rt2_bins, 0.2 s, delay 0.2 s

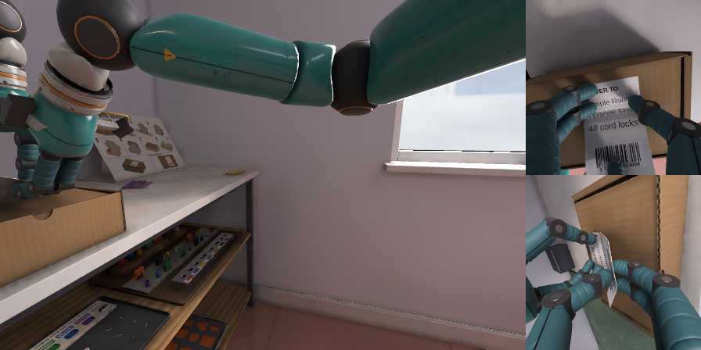R 584 91 893, 53 49 -69, -59 -37 -71, 0, tips 0 -9 145, 12 6 146, -12 8 146. L 647 133 874, 5 5 -100, 47 -88 -2, 35, tips 0 26 145, 12 -26 147, -12 -27 146. Base. Camera 175 -45 954, 86 -47 -18, -48 -88 0

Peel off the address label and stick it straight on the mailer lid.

0 128 128 128 128 128 128 219 128 125 128 128 135 128 128 132 128 128 128 128 128 128 128 179 128 128 128 128 128 128 128 128 128 128 128 128
